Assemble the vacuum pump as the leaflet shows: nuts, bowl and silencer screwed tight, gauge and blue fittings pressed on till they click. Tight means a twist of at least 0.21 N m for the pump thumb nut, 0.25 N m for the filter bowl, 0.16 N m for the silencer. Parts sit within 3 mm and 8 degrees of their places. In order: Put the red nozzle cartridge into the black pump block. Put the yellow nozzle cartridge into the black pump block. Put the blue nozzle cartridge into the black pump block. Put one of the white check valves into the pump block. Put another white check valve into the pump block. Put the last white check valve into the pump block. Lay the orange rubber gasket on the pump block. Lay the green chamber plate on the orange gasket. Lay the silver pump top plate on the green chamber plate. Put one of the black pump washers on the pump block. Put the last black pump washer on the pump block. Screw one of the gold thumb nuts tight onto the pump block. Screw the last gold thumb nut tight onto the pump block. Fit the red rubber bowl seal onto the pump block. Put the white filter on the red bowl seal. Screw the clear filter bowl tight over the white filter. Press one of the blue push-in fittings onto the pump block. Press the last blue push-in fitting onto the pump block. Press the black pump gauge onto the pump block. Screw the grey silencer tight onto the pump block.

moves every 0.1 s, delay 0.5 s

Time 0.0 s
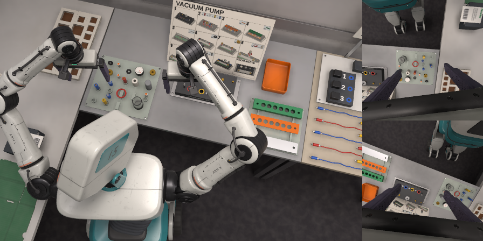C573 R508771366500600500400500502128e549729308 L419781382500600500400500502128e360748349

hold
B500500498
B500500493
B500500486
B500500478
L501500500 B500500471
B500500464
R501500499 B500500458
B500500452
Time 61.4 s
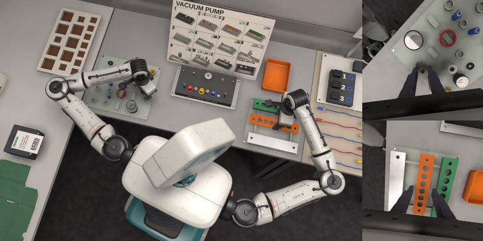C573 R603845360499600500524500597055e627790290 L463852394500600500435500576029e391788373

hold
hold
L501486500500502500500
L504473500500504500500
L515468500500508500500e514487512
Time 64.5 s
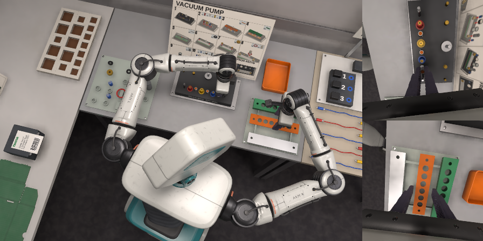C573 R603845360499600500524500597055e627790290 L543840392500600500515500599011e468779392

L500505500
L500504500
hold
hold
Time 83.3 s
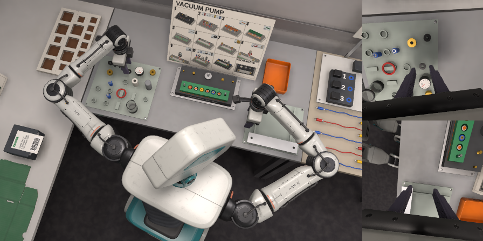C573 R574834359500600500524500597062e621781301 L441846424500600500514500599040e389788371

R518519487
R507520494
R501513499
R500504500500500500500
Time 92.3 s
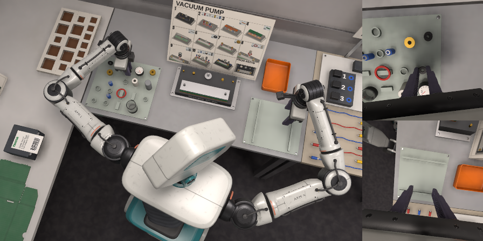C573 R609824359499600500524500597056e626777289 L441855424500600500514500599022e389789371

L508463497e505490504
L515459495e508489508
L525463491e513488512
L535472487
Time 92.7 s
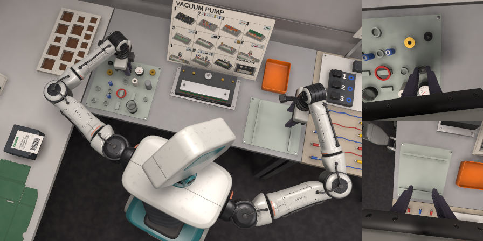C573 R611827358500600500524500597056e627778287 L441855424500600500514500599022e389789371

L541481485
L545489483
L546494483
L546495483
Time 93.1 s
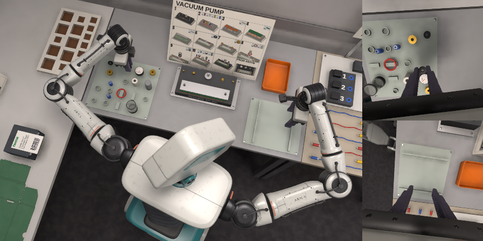C573 R611826358500600500524500597056e627778287 L445840423500600500514500599022e391786372

L547495483
L547495483e532491516
L546496483e533490514
L546497483e536491513
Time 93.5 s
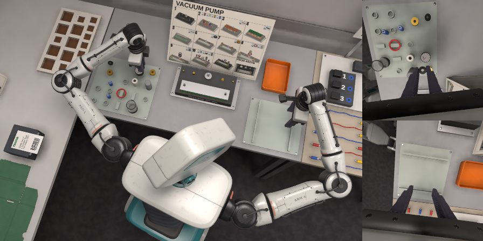C573 R611826358500600500524500597056e627778287 L462831417500600500514500599022e399782380

L543500484
L538503486
L526510491
L515514495
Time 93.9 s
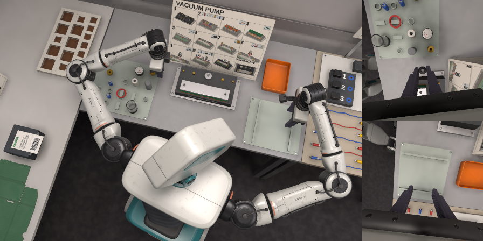C573 R611826358500600500524500597056e627778287 L482829409499600500514500599022e413779388

L506509498
L502503499
hold
hold
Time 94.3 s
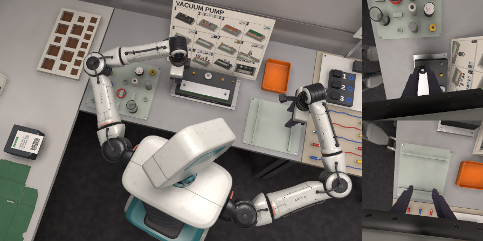C573 R611826358500600500524500597056e627778287 L501829402499600500514500599022e429776393

L499505500
L499510500
L500511500
L500508501
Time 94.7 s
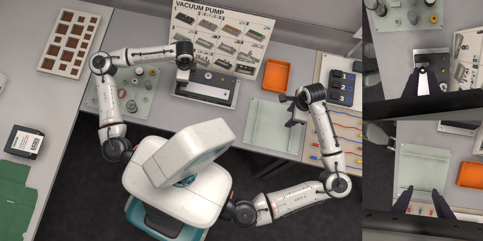C573 R611826358500600500524500597056e627778287 L505832401500600500514500599022e432777394

L500508500
L500510500
L500507500
hold
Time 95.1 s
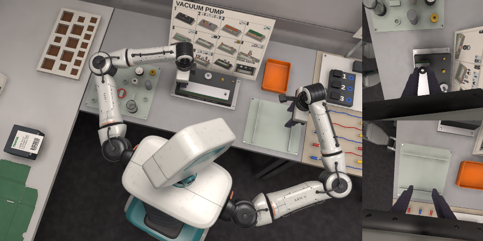C573 R611826358500600500524500597056e627778287 L505835401500600500514500599022e431779394

hold
L500500500500500500510
hold
hold
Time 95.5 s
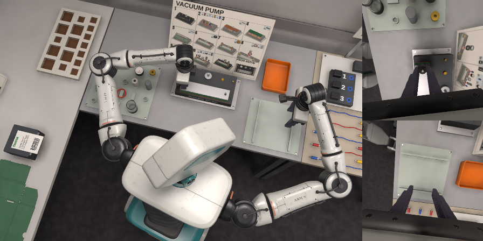C573 R611826358500600500524500597056e627778287 L505839401500600500514500599022e431780394

hold
hold
hold
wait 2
L497487501500498500500
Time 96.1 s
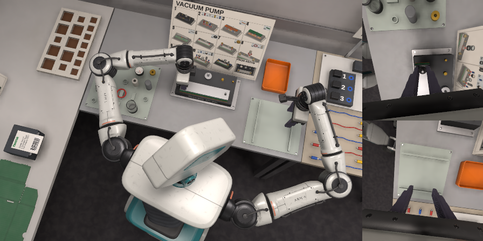C573 R611826358500600500524500597056e627778287 L505839401500600500514500599022e431781394

L492475504500495500500
L477477510498491502500e486488495
L462488516496487504500
L455498519496486505500
L454504520496486505500
L454506520497486506500
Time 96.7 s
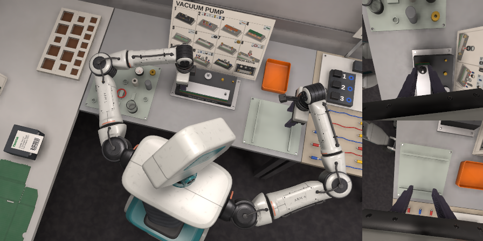C573 R611827358500600500524500597056e627778287 L505837401500600500513500599032e431780394

L453507520497486506500
L453508520497486507500e482502492
L454508519497486507500
L454507519498486507500
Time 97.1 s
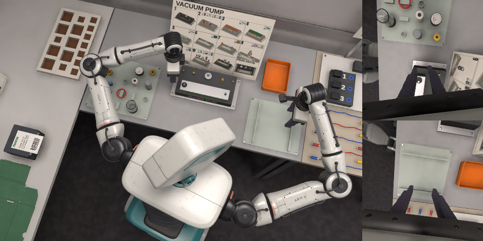C573 R611826358500600500524500597056e627778287 L490831407496600495496505600032e422778391

L454507520498486507500
L454507520498487507500
L453507520499487508500
L454508520499487508500e497500498
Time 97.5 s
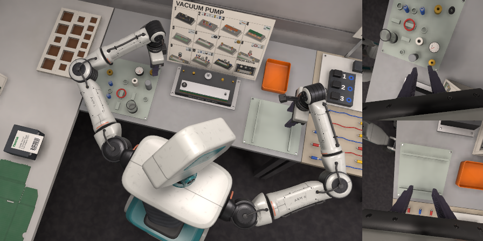C573 R611827358500600500524500597056e627778287 L470834416489599488474509596032e412780388

L455508520499487508500e500498499
L457510519500487508500
L462513517500488508500
L473517512501491506500
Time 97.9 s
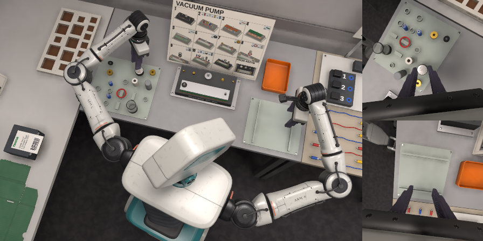C573 R611826358500600500524500597056e627778287 L449837425483597481453509588032e408782385

L485518507502494503500
L494511503
L499504502
hold
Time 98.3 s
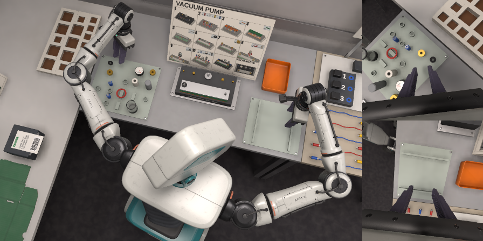C573 R611827358500600500524500597056e627778287 L429841433476594475435504576032e407782385

hold
hold
hold
L498507497
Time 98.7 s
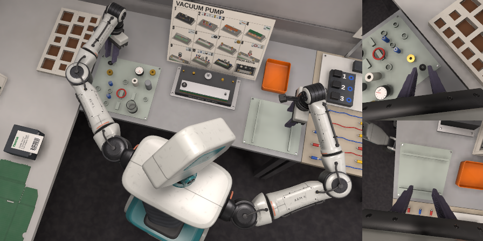C573 R611826358500600500524500597056e627778287 L421847437474593473428500569032e408785386

L496515495500500501500
L496516495
L497511497501500500468
L498506498501500500500
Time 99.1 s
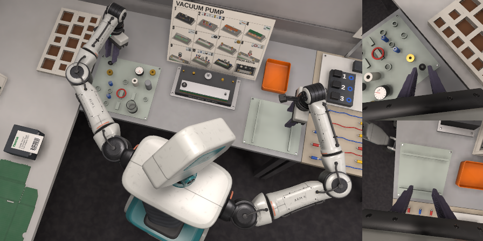C573 R611826358500600500524500597056e627778287 L421847437474593474428500569032e408785386

hold
hold
hold
hold
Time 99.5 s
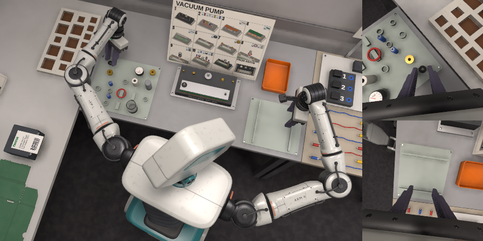C573 R611827358500600500524500597056e627778287 L420853435473593474428499569032e406787385

hold
L501487500
L504474499
L516469495502500499500
L529471490502500498500
L538478487502500498500e504488501
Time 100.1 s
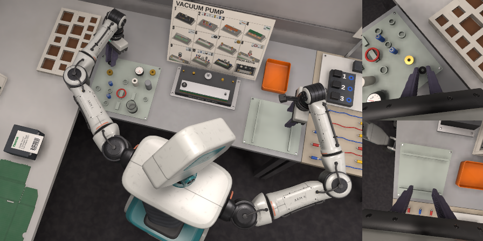C573 R611826358500600500524500597056e627778287 L419854435473593474428498569023e405787384

L543487485502500497500e506485502
L545492484502500497500
L546494484502500497500
L546496484502500497500
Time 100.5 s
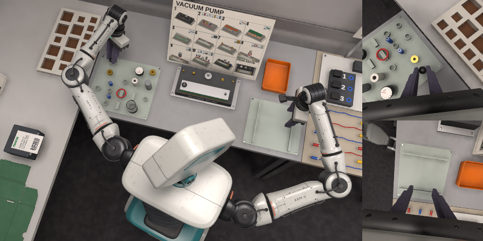C573 R611826358500600500524500597056e627778287 L424843433474594477428497569023e405785384

L546496485502500496500
L546495485502500496500e517494508
L545495484502499497500e517493507
L545495484502500497500e521493508
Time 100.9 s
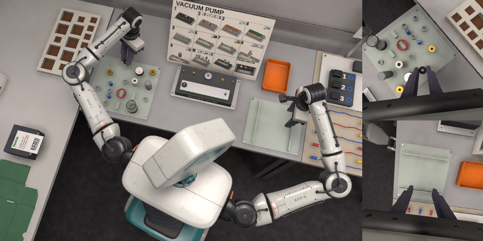C573 R611826358500600500524500597056e627778287 L443837427477595480428497569023e407780385

L545496484502500496500
L546495485502500496500
L546495485502500497500
L546496485502500497500
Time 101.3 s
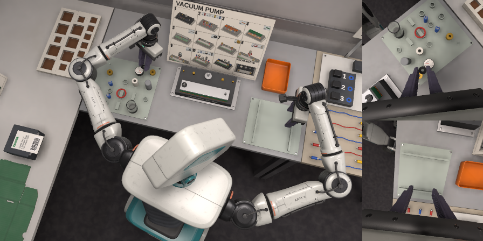C573 R611826358500600500524500597056e627778287 L463835420481597484428498569023e413778388

L546496484502500496500
L545495484503500496500e528491503
L545495485503500497500
L545495485502500497500
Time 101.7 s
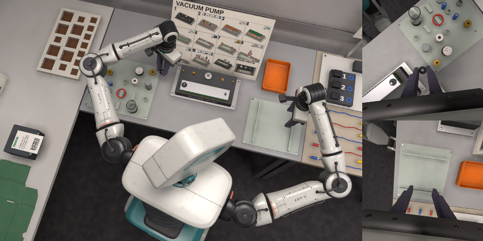C573 R611826358500600500524500597056e627778287 L483833413486598487428498569023e423776391

L545496484502500497500
L546495484503500496500
L546495485503500496500
L545496485503500497500e536492493
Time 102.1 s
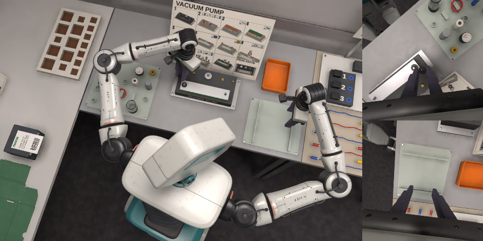C573 R611826358500600500524500597056e627778287 L504831406490599492428499569023e436773393

L545497485503500497500
L543499485503500496500
L539503487502500496500
L528509491
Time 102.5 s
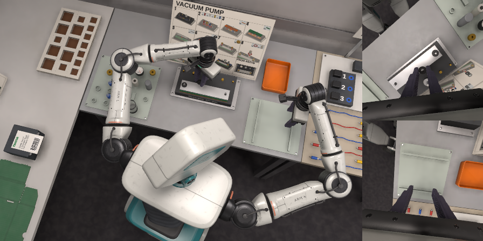C573 R611826358500600500524500597056e627778287 L524829399494600495428499569023e452771393

L516513495
L507510498
hold
hold
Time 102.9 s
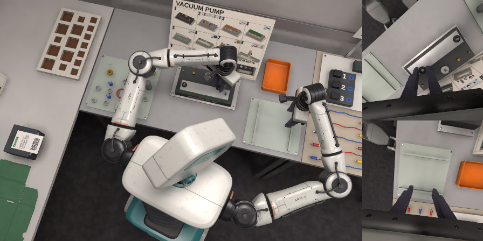C573 R611826358500600500524500597056e627778287 L543828392499600499428500569023e468769390

hold
L499506500
L499511500
L500510500
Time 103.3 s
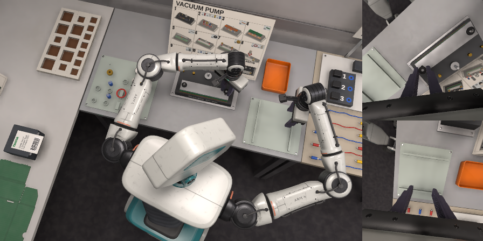C573 R611826358500600500524500597056e627778287 L550832390500600499428500569023e475772388

L500508500
L500509500
L500510500e498502501
L500506500e499499500
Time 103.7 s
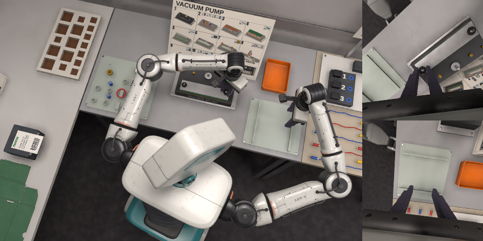C573 R611826358500600500524500597056e627778287 L549834390500600500428500569023e475772388

hold
hold
hold
L500501500500500500510
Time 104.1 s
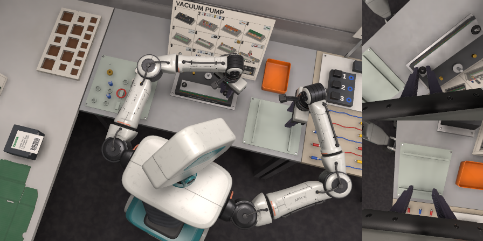C573 R611826358500600500524500597056e627778287 L549838390500600499428500569023e474774389

hold
hold
hold
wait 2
L500486500
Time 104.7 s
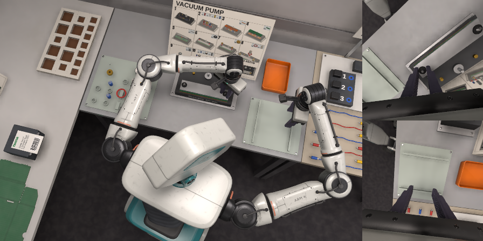C573 R611826358500600500524500597056e627778287 L549839390500600500428500569023e474774389

L497473501500499500511
L482472504500495500500
L466479509500491500500
L456489512500489500500e457493510
L452498512500489500500e453497509
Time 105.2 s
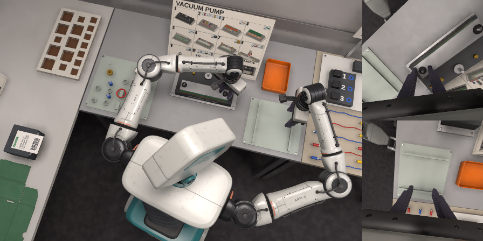C573 R611826358500600500524500597056e627778287 L549839390500600499428500569033e474774389

L451504511500490501500e452501506
L450506512499490501500e451503503
L450507512499489501500e452507501
L450506512500489501500e454507498
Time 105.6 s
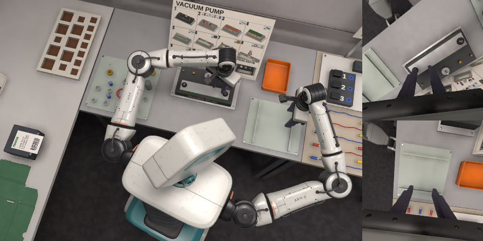C573 R611826358500600500524500597056e627778287 L539828393500600500422500562041e467769390

L451506512500490501500e454506494
L451506512499490501500
L450506512499490501500
L450506513500490501500
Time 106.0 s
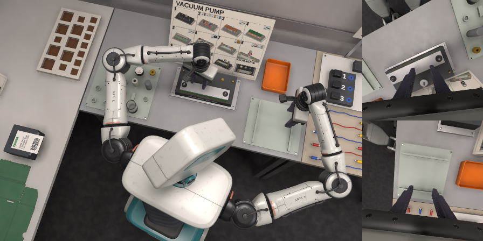C573 R611826358500600500524500597056e627778287 L517829398501600500413501549044e445769393

L451506513500489500500
L451506512500489500500
L451506512500490501500
L451506512500490501500
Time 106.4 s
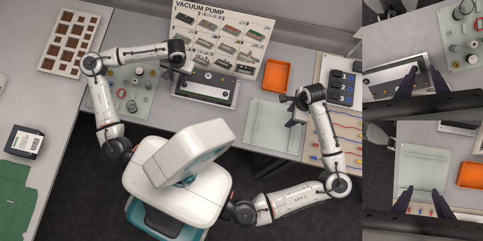C573 R611827358500600500524500597056e627778287 L496832403500600500406501534044e424773391

L451506512500489501500e470507477
L450506512500489501500
L451506512500490501500
L451507512500490501500
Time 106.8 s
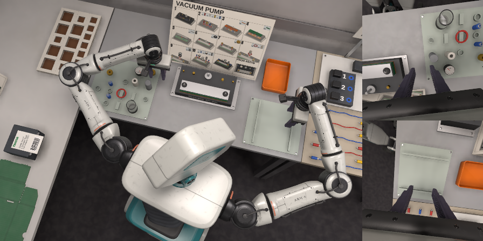C573 R611826358500600500524500597056e627778287 L474835409501600500402501518044e406778383

L451506513500489500500
L451507513500489500500
L455510511500490501500
L461513510500491501500
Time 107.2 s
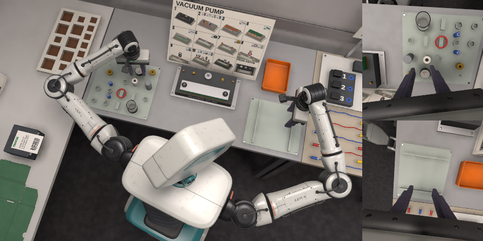C573 R611826358500600500524500597056e627778287 L452837414501600500400501502044e392782373

L473515507500493501500
L484516504501496501500
L493511501501498501500
hold
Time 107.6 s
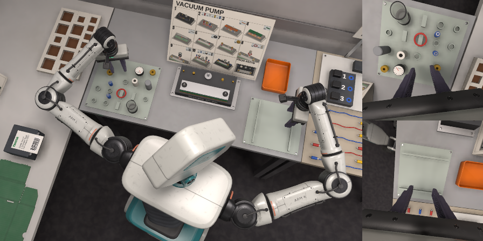C573 R611826358500600500524500597056e627778287 L430841420501600500401501486044e383787364

hold
hold
L500507501
L500514501
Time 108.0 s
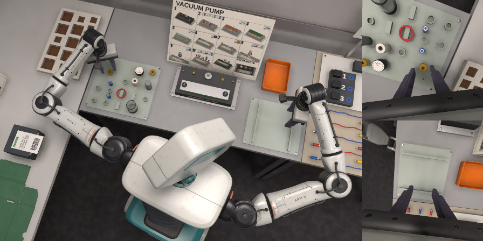C573 R611826358500600500524500597056e627778287 L420847422500600500403500477044e380789359

L500516500
L500513500
L500508500
hold
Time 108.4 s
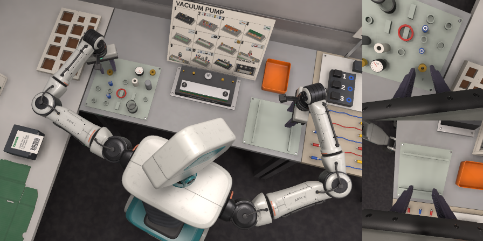C573 R611826358500600500524500597056e627778287 L420848422500600500403500477044e380789359

hold
L501499500500500500460
L501499500500500500460
L500500500500500500460
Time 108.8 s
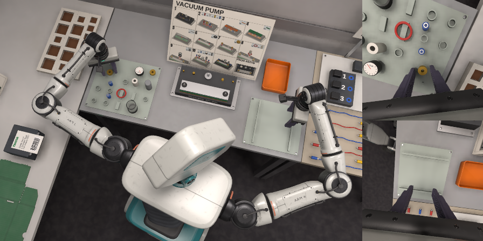C573 R611826358500600500524500597056e627778287 L420854422500600500403500477044e380789359

hold
L500500500500500499474
hold
L500500500500500500500
hold
